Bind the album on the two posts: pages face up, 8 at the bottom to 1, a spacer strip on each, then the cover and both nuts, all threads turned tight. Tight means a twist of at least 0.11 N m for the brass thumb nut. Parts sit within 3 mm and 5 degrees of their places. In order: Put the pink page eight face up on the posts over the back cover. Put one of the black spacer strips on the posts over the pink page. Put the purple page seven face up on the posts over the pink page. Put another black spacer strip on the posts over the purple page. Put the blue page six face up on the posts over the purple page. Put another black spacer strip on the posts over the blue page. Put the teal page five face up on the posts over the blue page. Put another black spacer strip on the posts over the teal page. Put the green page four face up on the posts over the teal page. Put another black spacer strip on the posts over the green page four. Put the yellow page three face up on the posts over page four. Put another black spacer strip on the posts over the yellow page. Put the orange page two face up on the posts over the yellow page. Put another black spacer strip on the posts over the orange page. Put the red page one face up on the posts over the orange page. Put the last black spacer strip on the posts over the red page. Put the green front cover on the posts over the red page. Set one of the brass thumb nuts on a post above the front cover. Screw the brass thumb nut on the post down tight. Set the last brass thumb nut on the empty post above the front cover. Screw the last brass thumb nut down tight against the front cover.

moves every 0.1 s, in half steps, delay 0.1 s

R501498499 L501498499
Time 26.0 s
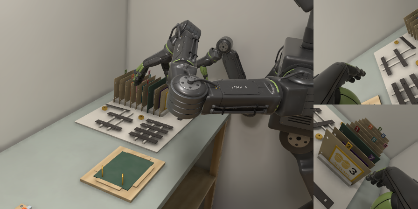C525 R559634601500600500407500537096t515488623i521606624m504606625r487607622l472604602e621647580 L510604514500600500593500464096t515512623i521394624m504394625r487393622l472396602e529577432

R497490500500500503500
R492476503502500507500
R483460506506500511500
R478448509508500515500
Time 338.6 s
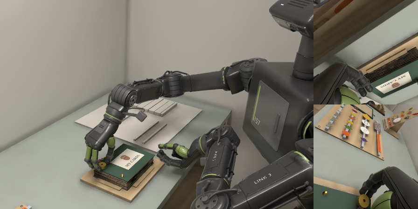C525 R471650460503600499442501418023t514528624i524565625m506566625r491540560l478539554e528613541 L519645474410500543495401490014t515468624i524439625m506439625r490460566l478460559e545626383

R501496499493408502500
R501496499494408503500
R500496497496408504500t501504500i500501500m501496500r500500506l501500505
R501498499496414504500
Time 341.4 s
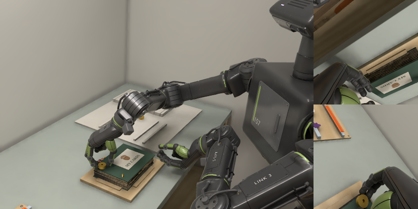C525 R471650460504600499403503477023t514529624i524566625m506566625r490541557l478542551e527619534 L520645474410500543495401490014t515468624i524439625m506439625r490460566l478460559e545626383

R501498499494396503500i500499500e510470551
R501496496494402503500
R501494499494406503500
R501496499493408502500
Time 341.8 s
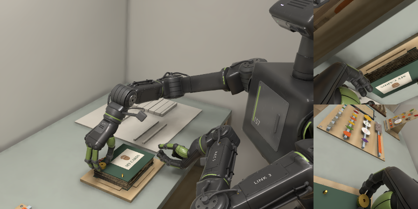C525 R471650461503600499443501418022t514529623i524566625m506566625r490541557l478542551e528614540 L519645474410500543495401490014t515468624i524439625m506439625r490460566l478460559e545626383

R500496497493406502500
R501496499494402503500t501498501i500499500m500499500r500499502l500499502
R501496499496406504500t501502501i500495500m500495500r500499509l501497509
R503496497496414504500
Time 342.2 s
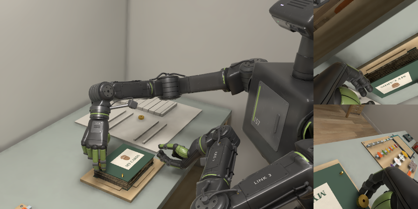C525 R471650461503600498510497401022t515528624i524565626m506565625r490540560l478540554e523613530 L519645474410500543495401490014t515468624i524439625m506439625r490460566l478460559e545626383

R503496497499460501500t500504500i499500500m500501500
R503498500503526500500t500502499i499499499m500499499l500500501
R503498503504572498500t500508498i499497499m500497499r500500499l500501499
R504498501504592498500t501511497i499494498m500494498r500500497l501500497
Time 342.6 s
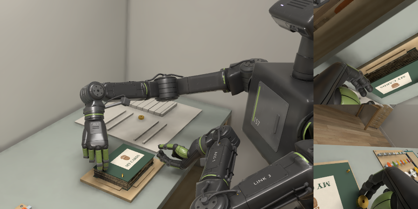C525 R471650460503600498503498400020t514529624i524564625m506564625r490540566l479539559e524613531 L519645474410500543495401490014t515468624i524439625m506439625r490460566l478460559e545626383

R503498500504596498500t502511497i499493498l501500497
R503498497503594500500m500493497r500500497l501500497
R503498497503592500500r500500497l501500497
R503498497503592497500t502511497
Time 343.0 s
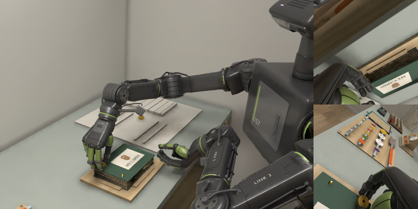C525 R471650460503600498438500421018t514530624i524563625m507563625r490540562l479539556e529615541 L519645474410500543495401490014t515468624i524439625m506439625r490460566l478460559e545626383

R503498497503596497500r500500497l500500498
R503498497504600498500
R503498497506608497500m499494498r500501497l500501498
R501498499506610497500t501507498i500496499m500496499r500500499l500500499
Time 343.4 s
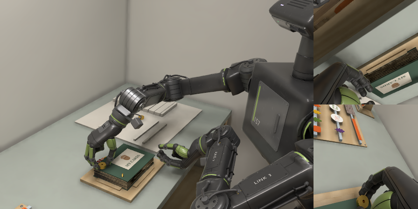C525 R471650460503600497401503484018t515530624i524563625m506563625r490540559l479539553e527617534 L519645474410500543495401490014t515468624i524439625m506439625r490460566l478460559e545626383

R501498499506600497500t500502500i500499500m500499500r500500501l500500501
R503498500504566498500t500499500i500502500m500502500
R504498498503502500500t500498500i500503500m500503500
R503498500500442500500
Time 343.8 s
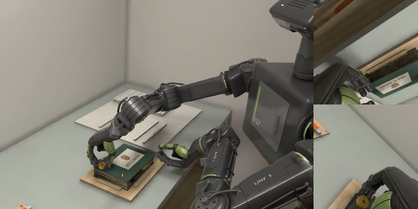C525 R471650460503600498404503527022t514528624i524564625m506565625r490540560l479539554e524619524 L519645473410500543495401489014t515468624i524439625m506439625r490460566l478460559e545626383

R503498503499406501500i500501500
R504498501496392502500r500500501l501500501
R504498498494392503500i500501500r500500502l500500502e518476563
R501498499494398503500
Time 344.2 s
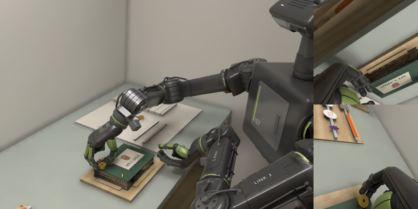C525 R472650461503600499411502454024t514527624i524566625m506566625r490540561l479539555e528616538 L520645474410500543495401490014t515468624i524439625m506439625r490460566l478460559e545626383

R501496499494404503500r500500502l500500502
R500496497494406503500r500500502
R500496497494408503500
R501496499496408502500t501500500r500500502l501500501
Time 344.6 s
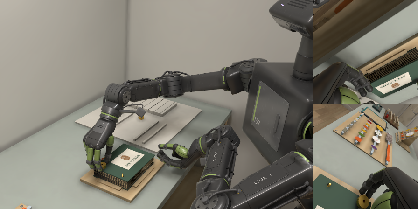C525 R471650460503600498462500408024t514527624i524566625m506566625r490540563l478539557e527614539 L519645474410500543495401490014t515468624i524439625m506439625r490460566l478460559e545626383

R501496499496408502500t501502500i500499500m500498500r500500503l500500503
R503496497494410503500t501504500i500496500m500495500
R503496497496416504500t500504500
R503496497497444503500t500499500i500496500m500498500
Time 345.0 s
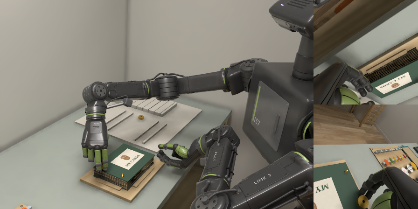C525 R471650460503600497526496404020t516528625i524564625m506563625r490540566l478539560e521611525 L519645474410500543495401490014t515468624i524439625m506439625r490460566l478460559e545626383

R503496497499476501500t500501500i499500500
R503498500t500507498i499499499m500498499r500500499l501500499
Rt500512497i499497499m500496498r500500497l501500497
Rt500513497i499495499m500494498
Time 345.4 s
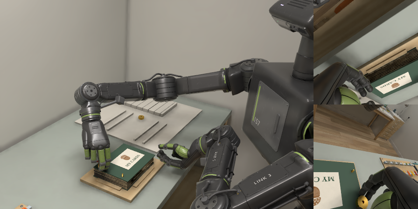C525 R471650460503600497537496407019t515529624i523563625m506562625r490540565l479539559e520610522 L519645474410500543495401490014t515468624i524439625m506439625r490460566l478460559e545626383

Rr500500497l501500497
R503498497503510500500t501511497i499494498r500500497l501500498
R503498497503540500500r500500497l500500498e513508539
R503498500504568498500r500500497l500500498
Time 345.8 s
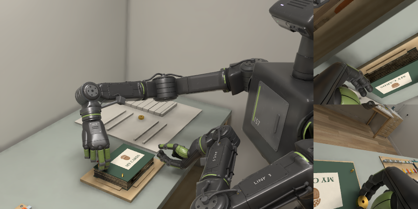C525 R471650460503600498524497403018t515529624i523562625m507562625r490540561l479539555e521611526 L519645474410500543495401489014t515468624i524439625m506439625r490460566l478460559e545626383

R503498500504584498500
R503498500503592497500t501512497i500496499r500500497l500501498
R504498498503594497500
R504500498504594498500e522526523
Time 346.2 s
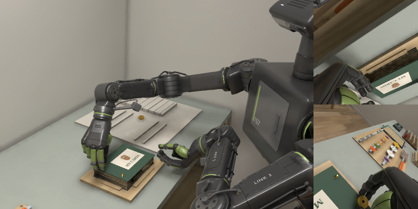C525 R471650460503600498460500409018t515530624i524562625m507562625r491540558l479540553e527613539 L519645474410500543495401490014t515468624i524439625m506439625r490460566l478460559e545626383

R504498498504594498500t502511497i499495499m499493497r499501498l500501498
R504498498503596497500
R504500498506598497500
R503500497506604497500r500502499l500501499
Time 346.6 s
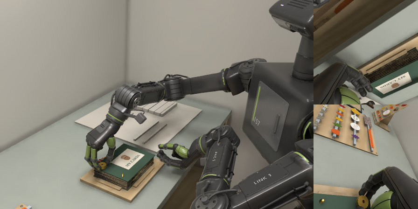C525 R471650460503600497410502457018t515530624i524562625m506562625r490541556l478541551e528617538 L519645474410500543495401490014t515468624i524439625m506439625r490460566l478460559e545626383

R501500499506612497500t502509498i499496499m500495498r500501500
R501498499506606497500t501504499i500498499m500498499
R503498497506588497500t500499500i500501500m500501500r500499500l500499501
R504498498504530498500t500498500i500503500m500503500r500499500
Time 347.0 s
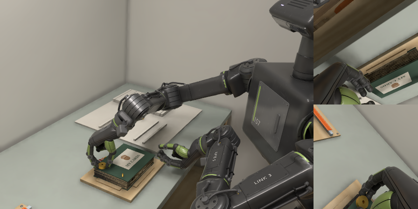C525 R471650460502600497404503529019t515528624i524562625m506563625r490542556l478542551e524621523 L519645474410500543495401490014t515468624i524439625m506439625r490460566l478460559e545626383

R503498500501464499500t500498500i500503500m500503500
R504500501499418501500
R504498501496396502500i500502500m500501500r500500501
R503498500496390502500m500501500r500499502l501500501e519480570
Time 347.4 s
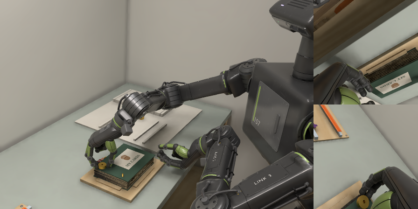C525 R471650460503600498402503481024t515527624i524565625m506566625r490541557l478541552e527620533 L520645474410500543495401490014t515468624i524439625m506439625r490460566l478460559e545626383

R501498499496396502500e510468553
R501496499494402503500r500500502l500500502
R500496500494406503500
R500496500494408503500r500500502l500500502
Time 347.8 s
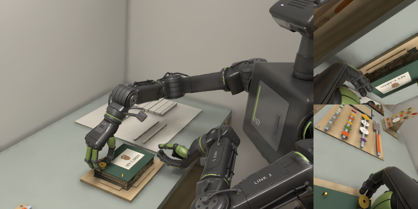C525 R471650461503600498441501419025t515526624i524566625m506566625r490540559l478541553e529615541 L519645474410500543495401490014t515468624i524439625m506439625r490460566l478460559e545626383

R500496497494408503500r500500502
R500496497497404503500l501498503
R503496497497406503500t500505500i500496500m500496500r500500506l501498505
R503496497494412503500
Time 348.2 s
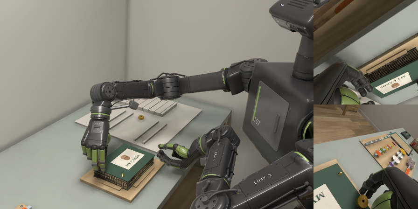C525 R471650460503600498506498400024t515527624i524566625m506566625r490540562l479539557e523613530 L519645474410500543495401490014t515468624i524439625m506439625r490460566l478460559e545626383

R504498498496448502500t500505500i500496500m500496500
R504498498501512501500t500500499i500501500m500496500
R503498500506564500500t500500499m500496500
R503498500504588498500t500504499i500499500m500500499
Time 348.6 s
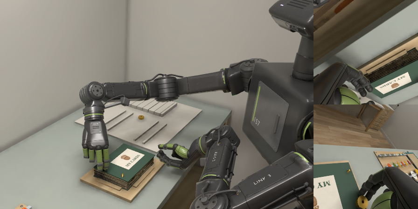C525 R471650460503600498506498400021t515527624i524564625m506562626r490540566l479539559e524613530 L519645474410500543495401490014t515468624i524439625m506439625r490460566l478460559e545626383

R503498500503594497500t501509499i499496500m500498499r500500499l500500499e529504563
R503500500503596497500t502513498i499494499m500496498r500500497l500500497e523504546
R503498497504594498500t502513497i499494498m500493497l501500497
R503500497504592498500r500500497
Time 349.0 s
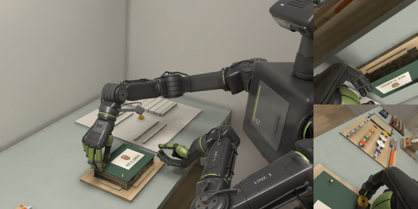C525 R471650461503600498441500419018t514530625i524563625m506563625r490540564l479539557e528614540 L520645474410500543495401490014t515468624i524439625m506439625r490460566l478460559e545626383

R503498497504594498500t502512497i499493498m499492497r500500497l501501497
R503498497503598497500
R503500497503608497500r500500497
R501498499506612497500t502510497i499496498m500495498l500500499
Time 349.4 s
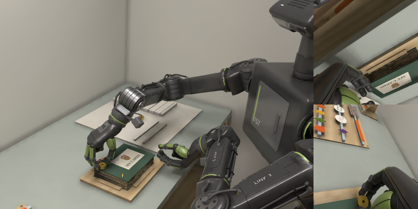C525 R471650460503600497402503480017t514530625i524562625m506562625r490540560l479540554e527617535 L519645474410500543495401490014t515468624i524439625m506439625r490460566l478460559e545626383

R501498499506602497500t501503499i500499499m500498499r500500501l500499500
R501498499504578498500t500499500i500501500m500502500l500500501
R504498498503516500500t500497500i500504501m500504500
R504498498500452500500
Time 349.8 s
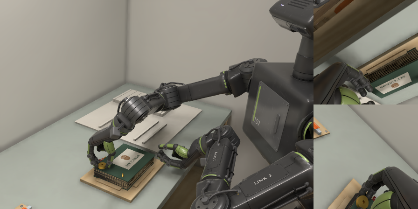C525 R471650460502600498404503529021t514528625i524564625m506565625r490540561l479540555e524619523 L519645473410500543495401489014t515468624i524439625m506439625r490460566l478460559e545626383

R503500503497412500500m500502500
R503498503496392502500t500499500i500501500
R503498500496392502500r500500502l500500502e518476566
R501496499494396503500t501500500
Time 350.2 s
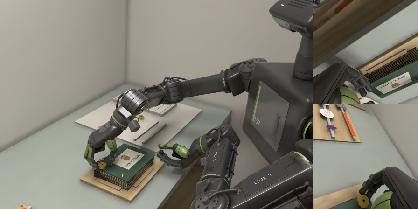C525 R472650461504600499409503458025t514526625i524566626m506566625r490540562l479540555e528616538 L520645474410500543495401490014t515468624i524439625m506439625r490460566l478460559e545626383

R500496497494404503500m501500500r500500503
R500496497494406503500l500500502
R501496499494408503500r500500502
R501496499494408503500l500500502
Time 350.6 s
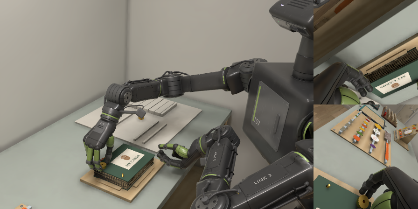C525 R471650460503600498458500409025t515526625i524566626m507566625r490540565l478540558e528614539 L519645474410500543495401490014t515468624i524439625m506439625r490460566l478460559e545626383

R501496499496408502500
R501496499496408502500t500506500i500494500m500496500r500500501
R503496497496414504500
R503496497497436503500t500506500i500494500m500495500
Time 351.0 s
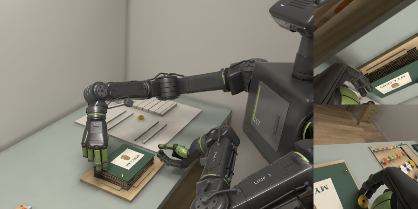C525 R471650460503600497524497403020t515529625i524563626m507564625r490540566l478540559e522611526 L519645474410500543495401490014t515468624i524439625m506439625r490460566l478460559e545626383

R503496497499470501500t500500499i500500499m500498500
Rt500507498i499497499r500500499
Rt500513496i499495498m499498498r500500497l501500498
Rt500516496i499493498m499496498
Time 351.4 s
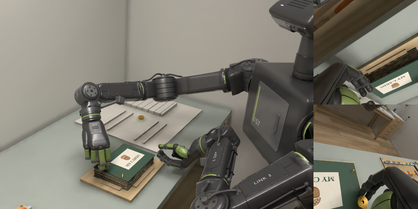C525 R471650460503600497536496407018t516529625i524562625m506563625r490540565l479540559e520610522 L519645474410500543495401490014t515468624i524439625m506439625r490460566l478460559e545626383

R501498499501516501500r500500497l501500497
R501498499503542500500r500500497e514506543
R503498500504566498500m500495498l500500498
R503498500503584497500t501513496r500500497l500500498
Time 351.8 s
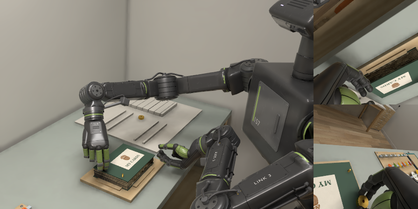C525 R471650460503600498509498400017t515531624i524562625m506563625r491540561l479540556e523611530 L520645474410500543495401489014t515468624i524439625m506439625r490460566l478460559e545626383

R503498500503590497500
R503498500503590497500i498493498r500500497l500501498
R501498499504588498500
R503498497504588498500m500494498r499501498l500501498
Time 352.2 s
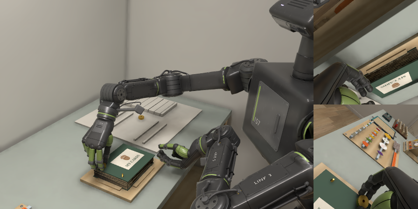C525 R471650460503600498446500416017t514531624i524562625m506563625r491540558l479541553e528612541 L519645474410500543495401490014t515468624i524439625m506439625r490460566l478460559e545626383

R501498499503590497500
R503498500503592497500
R503498500504592498500r500501499l500501499
R501498499504594498500
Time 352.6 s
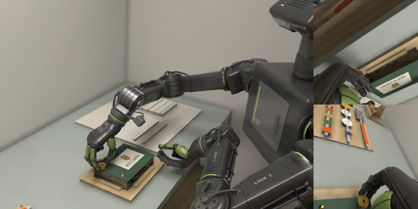C525 R471650460503600498405502468017t514531624i524562625m506563625r490541557l478541552e527614538 L519645474410500543495401490014t515468624i524439625m506439625r490460566l478460559e545626383

R501498499506590497500
R501498499503580497500t503513497r500502499l500500499e478504436
R503498500504562498500
R503498500503532500500
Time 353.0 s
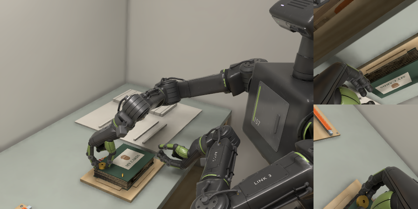C525 R471650460503600498403503526017t514530625i524562625m506563625r490543556l478542551e523616525 L519645474410500543495401490014t515468624i524439625m506439625r490460566l478460559e545627383

R503498500501510499500
R503498500500498500500
hold
hold
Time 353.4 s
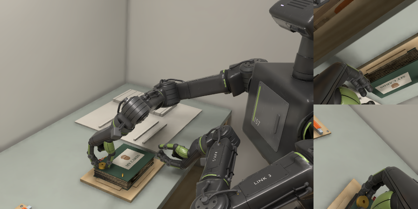C525 R471650460502600498404503528017t513530625i524561625m506563625r490543556l478542551e523616524 L519645474410500543495401489014t515468624i524439625m506439625r490460566l478460559e545626383

hold
Rt505513496
Rt504510497i499495498m500495498
R503498500500496500500t501503499i500498499m500498499
R501498501499492499500t500499500i500501500m500501500
R501498501499486499500t500497500i500503500m500503500
R503498500500478500500t500495500i500505500m500505500
